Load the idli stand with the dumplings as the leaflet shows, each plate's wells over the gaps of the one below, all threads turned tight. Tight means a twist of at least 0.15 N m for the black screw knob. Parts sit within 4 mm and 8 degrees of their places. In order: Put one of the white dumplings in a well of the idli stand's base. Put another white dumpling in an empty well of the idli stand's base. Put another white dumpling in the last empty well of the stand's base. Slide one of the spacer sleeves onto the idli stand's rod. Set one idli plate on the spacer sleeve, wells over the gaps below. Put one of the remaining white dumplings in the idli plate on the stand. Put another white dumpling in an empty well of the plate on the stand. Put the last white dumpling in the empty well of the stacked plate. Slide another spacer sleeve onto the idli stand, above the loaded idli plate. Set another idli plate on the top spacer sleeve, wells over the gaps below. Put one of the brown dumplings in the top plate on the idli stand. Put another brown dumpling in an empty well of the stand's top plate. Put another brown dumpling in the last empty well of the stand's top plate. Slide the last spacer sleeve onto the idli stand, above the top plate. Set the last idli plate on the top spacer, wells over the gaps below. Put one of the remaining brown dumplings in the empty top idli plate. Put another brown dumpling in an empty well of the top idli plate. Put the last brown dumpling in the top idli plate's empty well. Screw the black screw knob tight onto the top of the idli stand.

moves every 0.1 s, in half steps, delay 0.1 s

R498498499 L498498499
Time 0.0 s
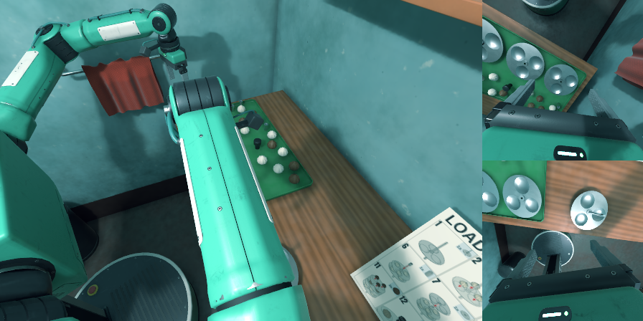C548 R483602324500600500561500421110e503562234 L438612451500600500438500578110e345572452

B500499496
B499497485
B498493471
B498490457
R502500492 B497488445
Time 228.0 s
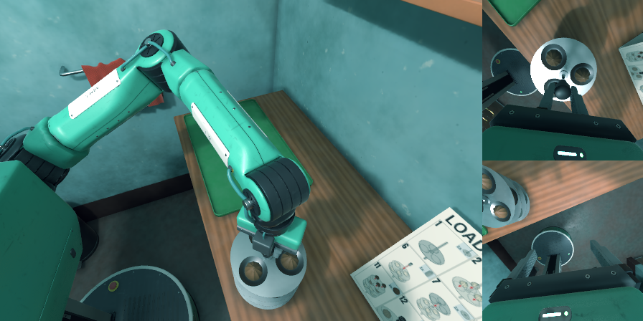C548 R485602244499600500515500401110e458562155 L509621299500600500590500457031e456555376

L502502510
L501504508
L499506507
L499508504
L499508502
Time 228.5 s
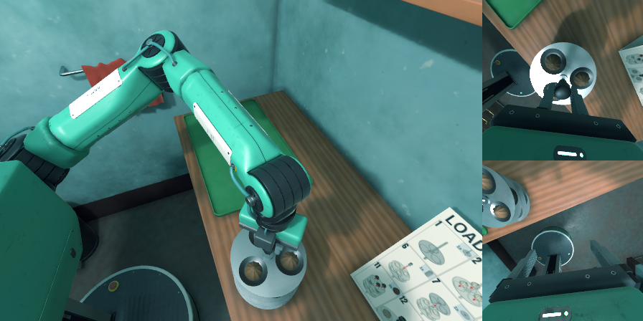C548 R485602244499600500515500401110e458562155 L510623301500600500590500457031e456556377

L497508500
L497510500
L497510503
L497510503
L499508502
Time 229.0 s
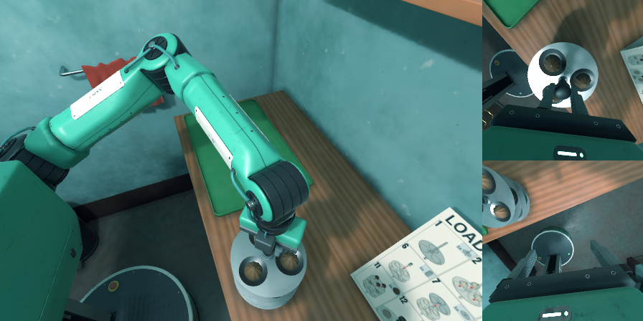C548 R485602244499600500515500401110e458562155 L510626301500600500590500457031e457557377

L499498502
L497498500500500500500
hold
hold
hold
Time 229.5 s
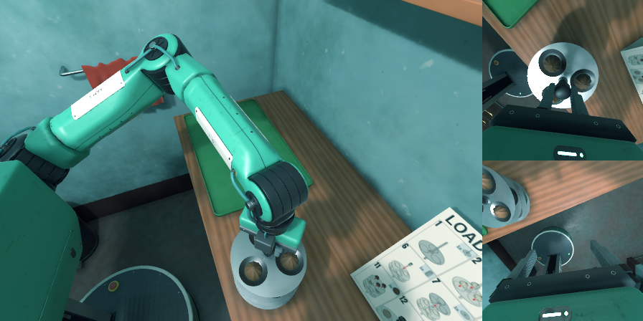C548 R485602244499600500515500401110e458562156 L510626301500600500590500457031e457558377

hold
L497498500500544500500
L497498500500590500500
L497498500499606502500
L497498500499606502500
L497498500500606500500
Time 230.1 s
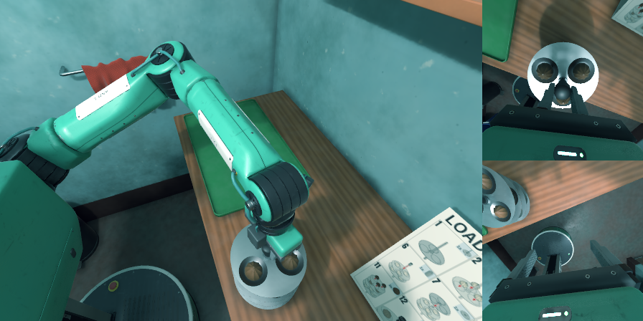C548 R485602244499600500515500401110e458562155 L510626301500600500547500412031e458562379

L497498500500608500500
L497498500499608502500e507524504
L497498500499608502500
L497498500499606502500
L497498500499606502500
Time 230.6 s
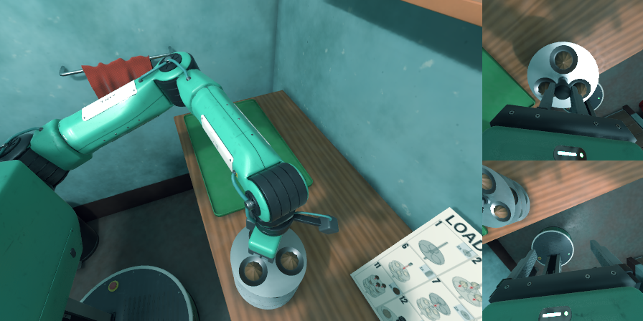C548 R485602244499600500515500401110e458562155 L510626301500600500450500414031e460568380

L497498500499608502500e504518501
L497498500499608502500
L497498500499606502500
L499498502499606502500
L497498500499608502500
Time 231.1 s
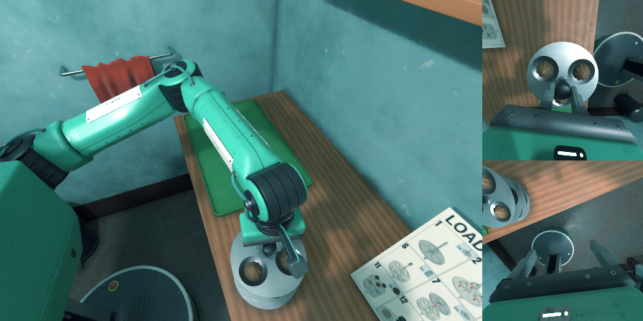C548 R485602244499600500515500401110e458562155 L510626301501600500400501497031e461573381

L497498500500608503500
L497498500500606503500e504514498
L499498502500606503500
L499498502500608503500
L499498502500608500500
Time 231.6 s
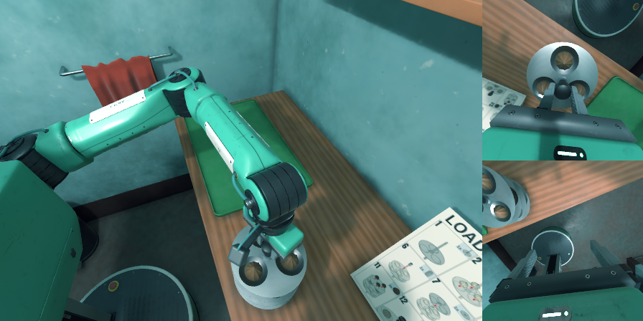C548 R485602244499600500515500401110e458562155 L510626301500600500444500583031e462578382

L499498502500608500500
L497498500500606500500e504510495
L497498500500606500500
L497498500500600500500
L497498500500562500500
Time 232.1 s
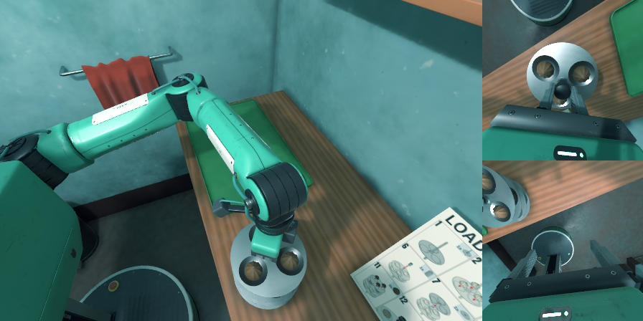C548 R485602244499600500515500401110e458562155 L510626301500600500541500591031e463581382

L497498500500522500500
hold
hold
L497498500500500500511
hold
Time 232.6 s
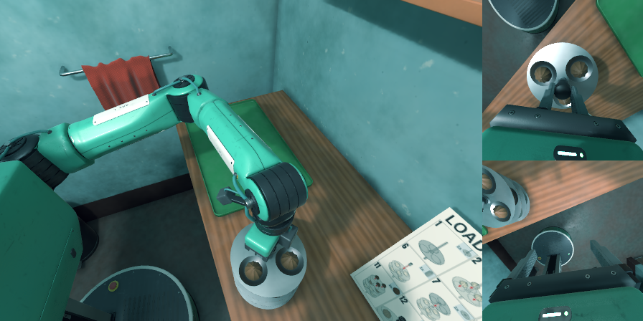C548 R485602244499600500515500401110e458562155 L510626301500600500557500582033e463582382

hold
hold
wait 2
L499498502500492500500
L499498502500454500500
L497498503500414500500
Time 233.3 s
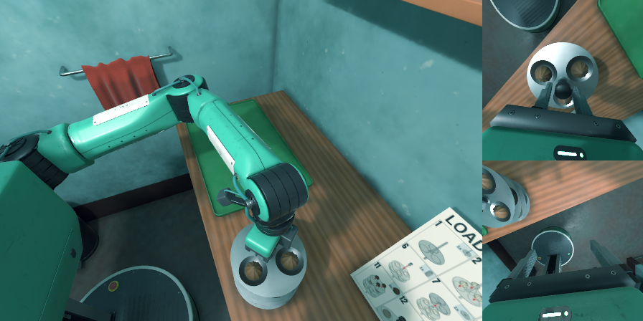C548 R485602244499600500515500401110e458562155 L510626300500600500551500586042e463582382

L497498503500396500500e498486499
L497498500500392500500
L497496500501390498500
L496498502501390498500
L499498502498392499500
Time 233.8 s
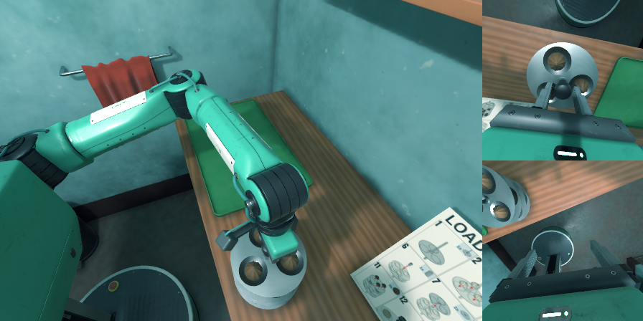C548 R485602244499600500515500401110e458562155 L510626301500600501456499590042e463579381

L499498502498392499500e498484496
L497498503500392500500
L496498502500392500500
L497498500500390500500
L499498502501390498500
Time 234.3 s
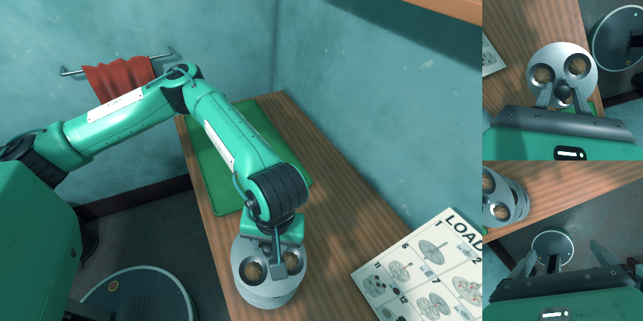C548 R485602244499600500515500401110e458562155 L510626301500600500400500509042e462575381

L499498502501392498500
L496498502500392500500e495480496
L497498500498392499500
L499498502501390498500
L497498503501390498500
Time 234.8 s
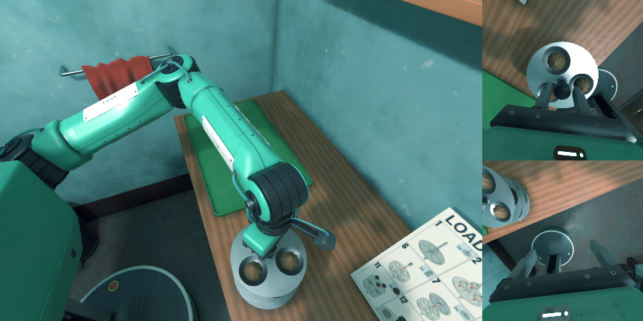C548 R485602244499600500515500401110e458562155 L510626300500600500441500419042e460570381

L497498503500392500500
L496498502500392500500
L497496500501392498500e495474491
L497498500501392498500
L499498502500390500500
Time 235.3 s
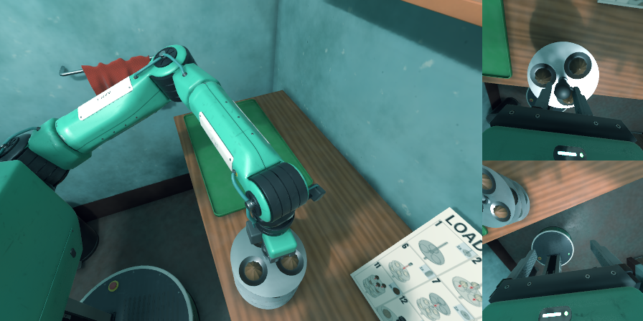C548 R485602244499600500515500401110e458562156 L510626301500600500539500408042e459564379

L499498502500392500500
L499498502500392500500
L496498502500392500500e490470487
L496498502501400498500
L497496500501438498500
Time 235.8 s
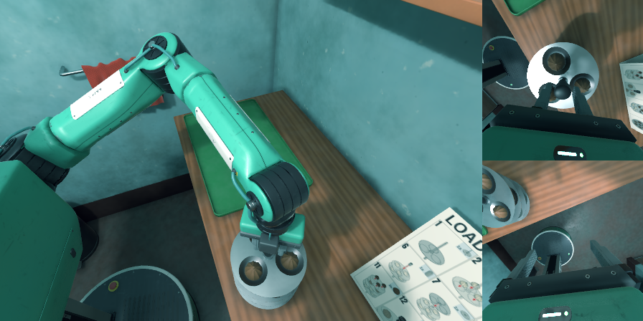C548 R485602244499600500515500401110e458562155 L510626301500600500599500485042e457557377

L499498502500478500500
hold
hold
L496498502500500500478
hold
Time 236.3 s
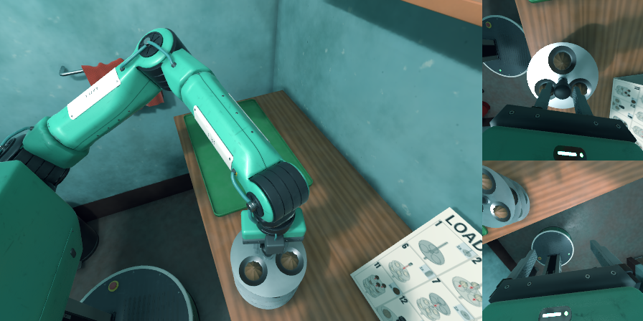C548 R485602244499600500515500401110e458562156 L510626301500600500600500503040e456554376

hold
hold
L497498500500508500500
L497500500500546500500
L497500500498586499500
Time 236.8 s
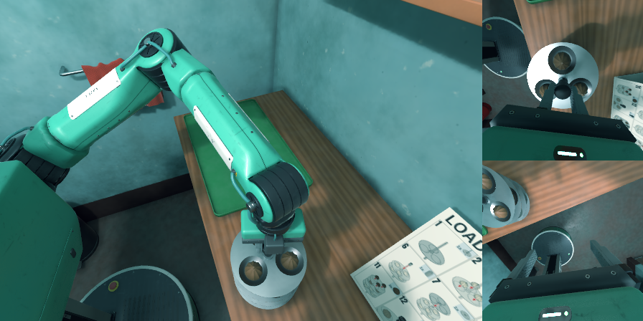C548 R485602244499600500515500401110e458562155 L510626301500600500600500497031e456555376

L497502500497604500500
L499504502499608502500
L499504502499610502500
L499506502499610502500
L499506502499610502500
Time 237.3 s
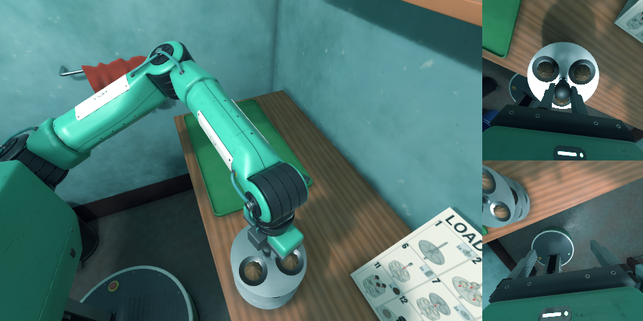C548 R485602244499600500515500401110e458562155 L510626301500600501553500415031e458562379

L497506500499608502500
L497506500499608502500e507524504
L497506500499610502500
L497506500499610502500
L497506500500610503500
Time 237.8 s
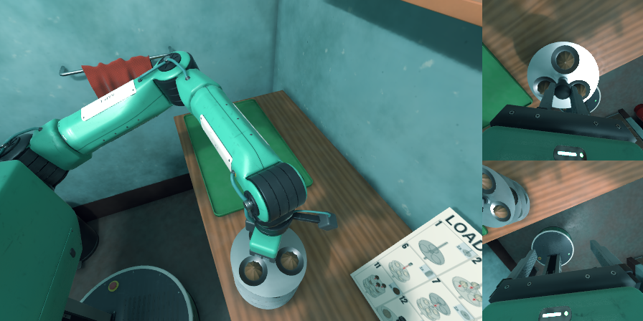C548 R485602244499600500515500401110e458562156 L510626301501600500455501411031e460568381

L497506500500610503500
L497506500500610503500
L497506500500608503500e507520498
L497506500500608503500
L497506500500610503500
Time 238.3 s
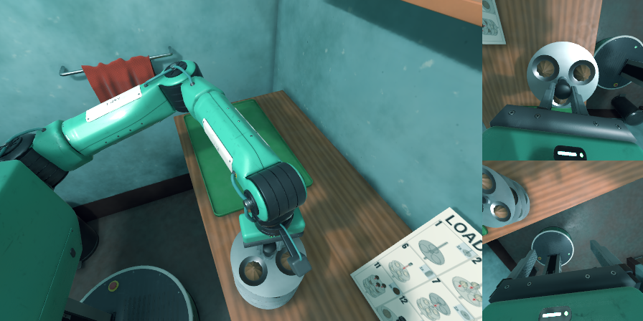C548 R485601244499600500515500401110e458562155 L510626301501600500400501492031e461574382

L497506500500610503500
L497506500500610503500
L497506500500608503500e506514492
L497506500502608501500
L497506500502610501500
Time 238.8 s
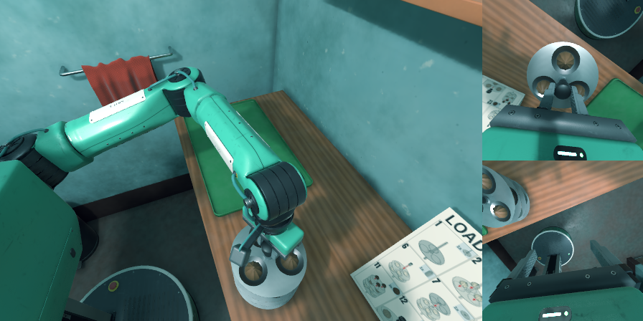C548 R485602244499600500515500401110e458562155 L510627301501600499441501581031e462578382

L497506500502610501500
L497506500502608501500
L497506500502610501500
L497506500503602500500
L497506500503564500500
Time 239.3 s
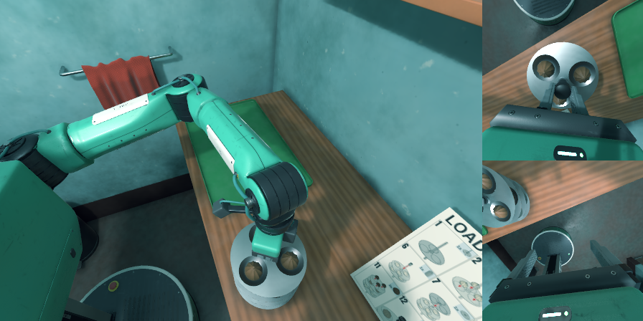C548 R485602244499600500515500401110e458562155 L510627301500600499539501592031e463582382

hold
L497506500503504500500
hold
L499498502500500500500
hold
hold
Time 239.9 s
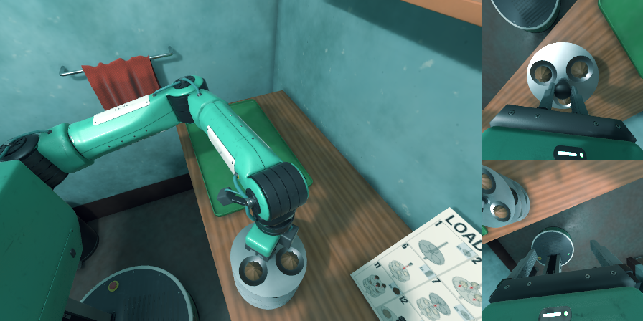C548 R485602244499600500515500401110e458562156 L510627301500600499555501583031e463583382

hold
L497498500500500500511
L497502500
L497506500503500500500
hold
hold
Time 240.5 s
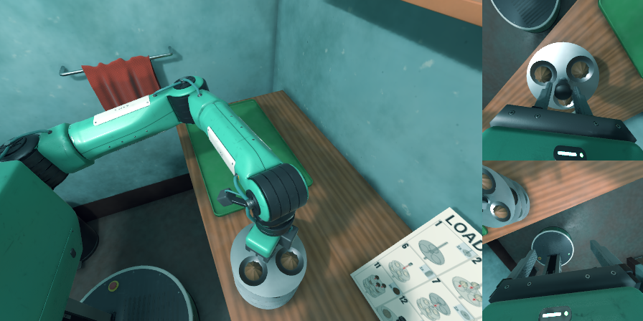C548 R485602244499600500515500401110e458562155 L510627300500600500555501583042e463583382

L497498503
L497498503500496500500
L497498503500462500500
L499498502500420500500
L497500500501398498500
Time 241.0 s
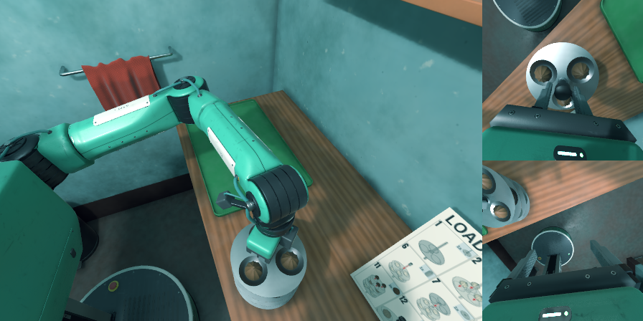C548 R485602244499600500515500401110e458562155 L510627301500600500545500589042e463583382

L497500500501392498500
L496498502498392499500
L497496503498392499500e497486500
L497498503500392500500
L497498500500392500500
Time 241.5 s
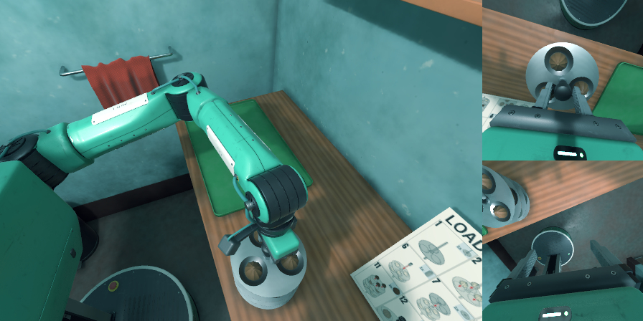C548 R485602244499600500515500401110e458562155 L510628301500600500449500586042e463580382

L497498500500392500500
L499498502501392498500
L499498502501392498500
L497498500498390499500e497482497
L496498502498390499500
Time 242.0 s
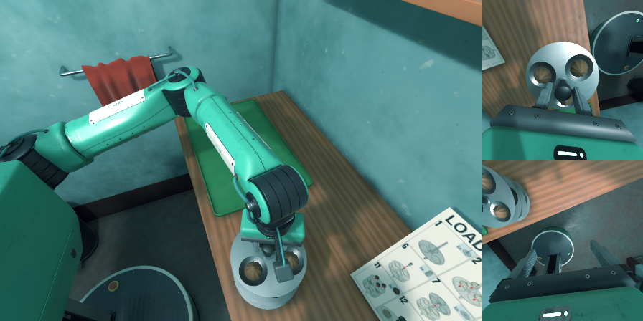C548 R485602244499600500515500401110e458562155 L510627301500600500400500502042e462577381

L497498503501392498500
L499500502500392500500
L497498500500392500500
L497498503501392498500
L497498500501392498500
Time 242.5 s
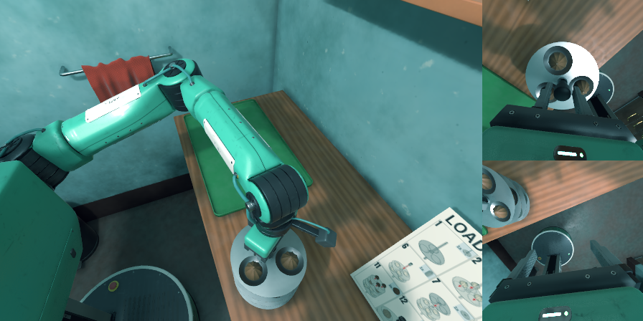C548 R485602244499600500515500401110e458562155 L510628301500600500447500415042e461572381

L497498500500392500500e495478493
L497498503500392500500
L497496503500392500500
L499498502500392500500
L499498502501392498500
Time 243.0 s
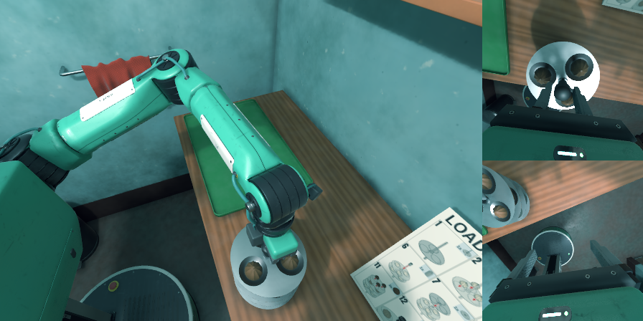C548 R485602244499600500515500401110e458562155 L510627301500600500545500411042e459566380

L497498500501392498500
L497498500500392500500
L496498502500394500500e495474488
L497496503500428500500
L497498500500472500500
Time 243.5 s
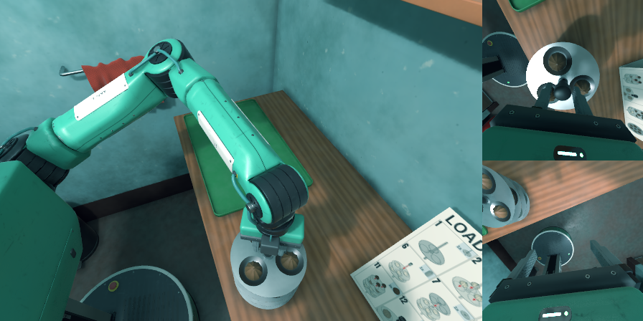C548 R485602244499600500515500401110e458562155 L510628301500600500600500491042e457559378

hold
hold
L497498503500500500478
hold
hold
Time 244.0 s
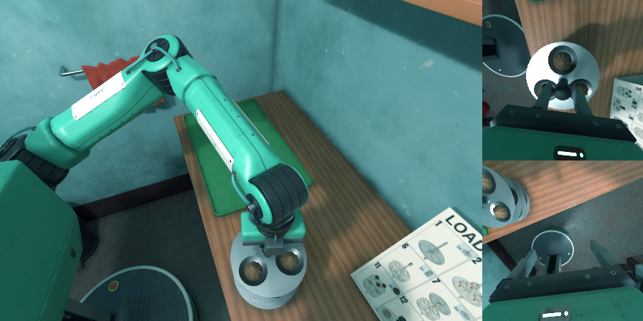C548 R485602244499600500515500401110e458562155 L510628300500600500600500504034e457558377

hold
L497498503500504500500
L497500503500538500500
L497500503500580500500
L499502502498602499500
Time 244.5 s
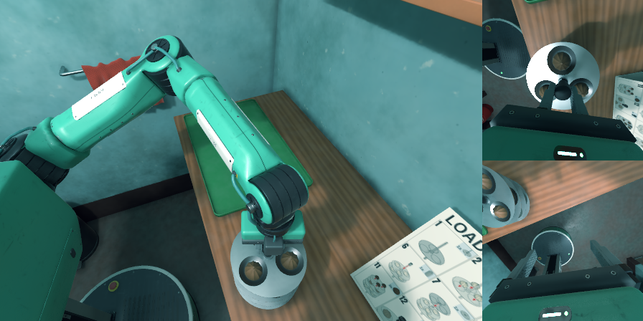C548 R485602244499600500515500401110e458562155 L510628301500600500600500492031e458559378

L499504502498608499500
L499504502500610500500
L499506502499610502500
L499506502499608502500e506526505
L499506502499608502500
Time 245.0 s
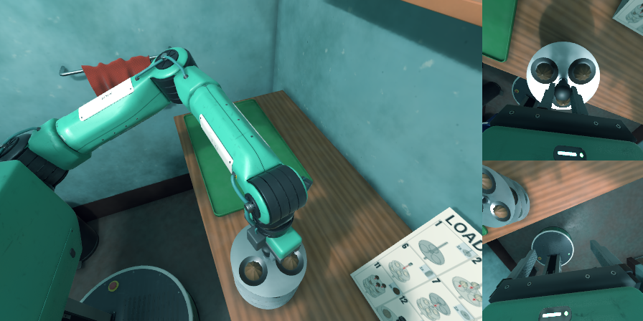C548 R485602244499600500515500401110e458562155 L510628301500600500547500412031e460566380

L499506502499610502500
L499506502499610502500
L500506500499608502500
L500506500499608502500e507524501
L498506499499610502500
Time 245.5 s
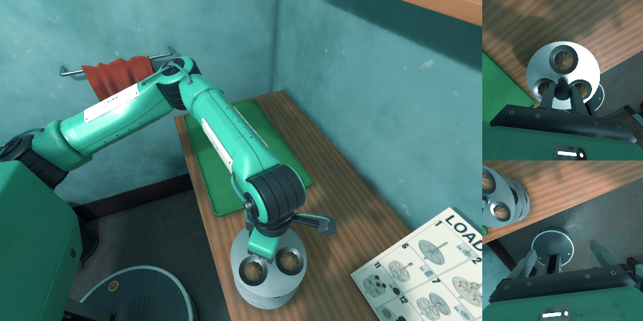C548 R485602244499600500515500401110e458562156 L510628301501600500449501414031e461572381

L498506499500610503500
L498506499500610503500
L498506499500608503500e505518497
L497506500500608503500
L497506500500610503500
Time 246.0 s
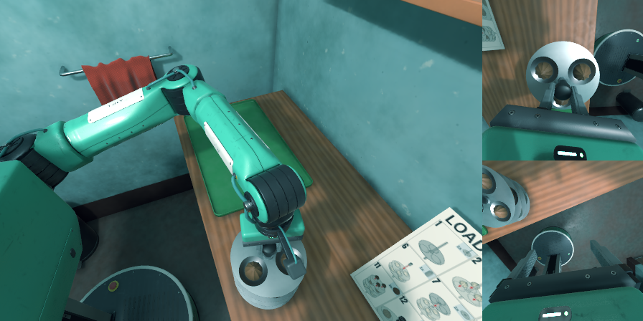C548 R485602244499600500515500401110e458562156 L510628301501600500400501500031e462576382

L497506500500610503500
L496506499500608503500
L496506499500610503500
L496506499502610501500e505512494
L496506499502610501500
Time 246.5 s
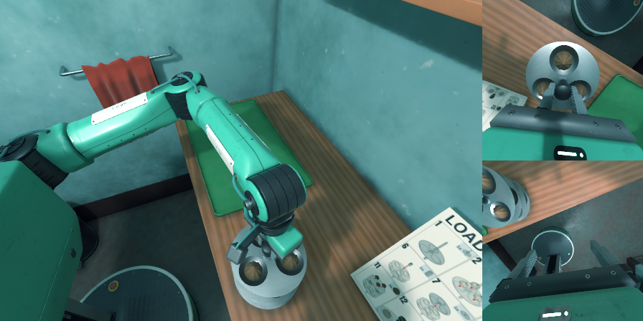C548 R485602244499600500515500401110e458562156 L510628301501600499448501586031e463581382

L496506499502610501500
L497506500502610501500
L496506502502606501500
L496506502502572501500
L496506502503530500500
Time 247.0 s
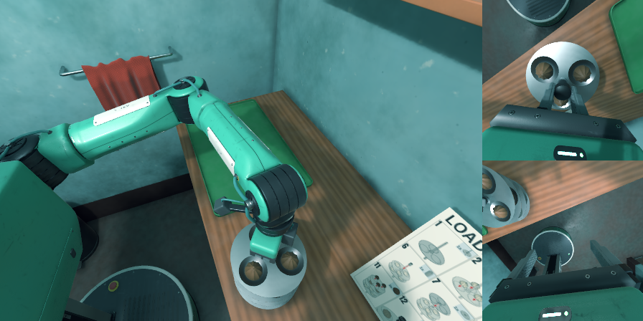C548 R485602244499600500515500401110e458562155 L510628301500600499546501589031e463584382

hold
hold
L496504502502498501511
hold
L496500502
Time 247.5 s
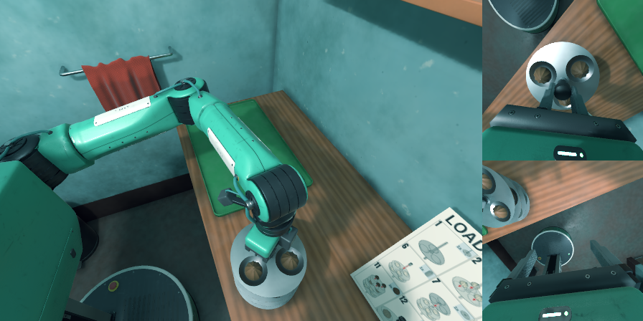C548 R485602244499600500515500401110e458562155 L510628301500600499557501582034e463584382

L497494500501492498500
L497494500501454498500
L497498500500414500500e498486499
L499498502500396500500
L499498502500392500500
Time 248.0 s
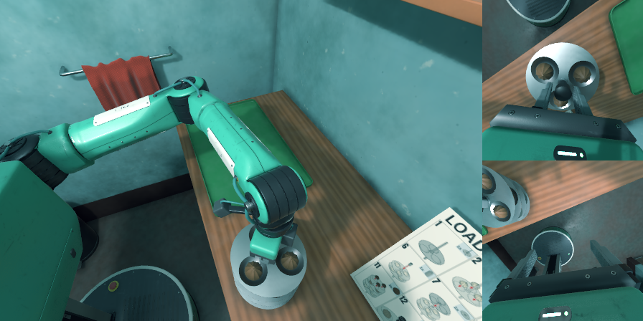C548 R485601244499600500515500401110e458562155 L510628300500600500527500596042e463583382

L497498500500390500500
L497498503501390498500
L497498503501392498500
L497498500498392499500
L497498500498390499500e498484496
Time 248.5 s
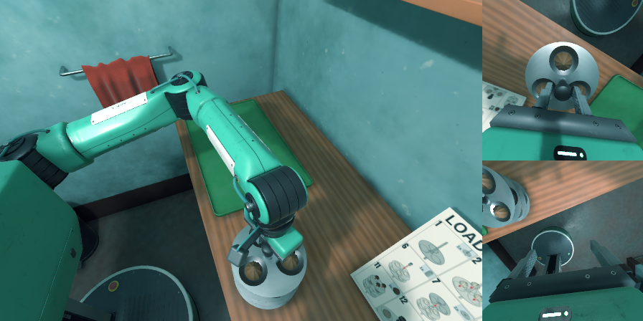C548 R485602244499600500515500401110e458562155 L510628301500600501431500573042e463580382

L497500503500390500500
L499498502500392500500
L499498502500392500500
L497498500501392498500
L496498502501392498500
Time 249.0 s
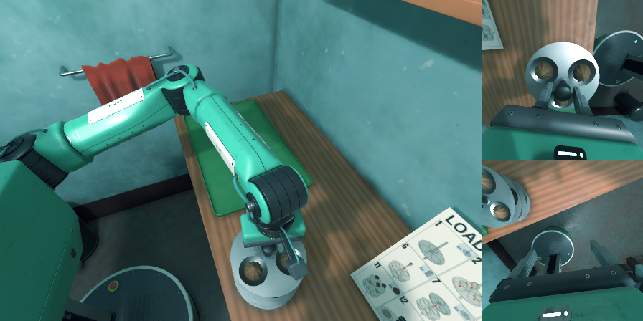C548 R485602244499600500515500401110e458562155 L510628301500600500402500478042e462576381

L496498502500390500500e497484497
L499498502498390499500
L499498502501390498500
L499498502500392500500
L497498500500392500500e495478493
